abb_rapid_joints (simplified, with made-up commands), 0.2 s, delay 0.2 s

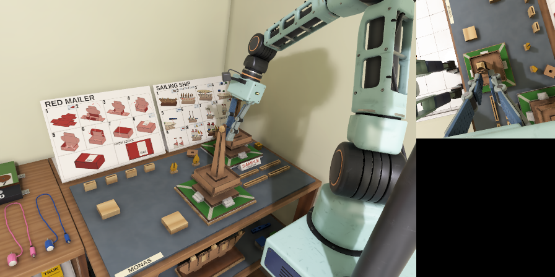R joints 50 23 41 109 5 57 -104, 458 -30 256, 0 34 -94, 100 0 0, 15. Torso joints 423. Base. Camera -141 525 674, 69 -55 -48, -59 -81 8
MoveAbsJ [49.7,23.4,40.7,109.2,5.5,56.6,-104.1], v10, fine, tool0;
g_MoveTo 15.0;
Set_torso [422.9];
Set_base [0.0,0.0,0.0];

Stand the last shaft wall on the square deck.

MoveAbsJ [49.3,24.5,40.3,109.6,4.9,55.2,-104.1], v30, fine, tool0;
g_MoveTo 11.4;
Set_base [0.0,0.1,0.0];
